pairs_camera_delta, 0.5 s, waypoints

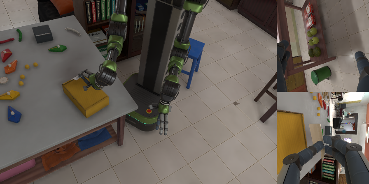R -313 -88 1239, -77 -29 56, -16 -77 -62, 0, tips 0 -6 144, 12 7 146, -12 7 146. L 116 202 1183, -16 99 -3, -12 1 99, 126, tips 0 75 145, 12 -74 146, -12 -74 147. Base. Camera 1886, 9 -63 -77

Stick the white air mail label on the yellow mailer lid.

R: position x=+11 y=+4 z=+4 rotation rx=+0.0 ry=+1.0 rz=-1.0 thumb thumb_x=+0 thumb_y=+5 thumb_z=-2 index index_x=+0 index_y=-7 index_z=-4 middle middle_x=+0 middle_y=-7 middle_z=-4 | L: position x=+0 y=+0 z=+0 rotation rx=+0.0 ry=+0.1 rz=+0.0 grip=-1 thumb thumb_x=+0 thumb_y=+0 thumb_z=+1 index index_x=+0 index_y=+1 index_z=+0 middle middle_x=+0 middle_y=+0 middle_z=+0 | base forward=+0 left=+0 turn_left=+0.0
